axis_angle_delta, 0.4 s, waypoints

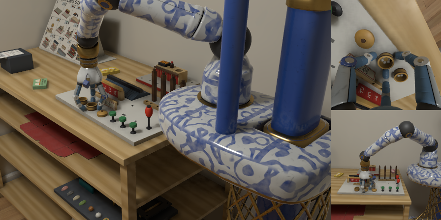R 555 124 32, 0 0 -100, 95 31 0, 48, tips 0 -32 146, 28 16 146, -28 16 147. Base. Camera -579 870 647, 64 -63 -43, -70 -72 1

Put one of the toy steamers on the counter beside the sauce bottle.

position: 0.0 0.0 0.0; rotation: -0.85 -0.48 0.21 0.2; gripper: 3.9; thumb: 0.0 0.5 0.0; index: -0.4 -0.2 0.0; middle: 0.4 -0.2 0.0
base: 0.0 0.0 0.0
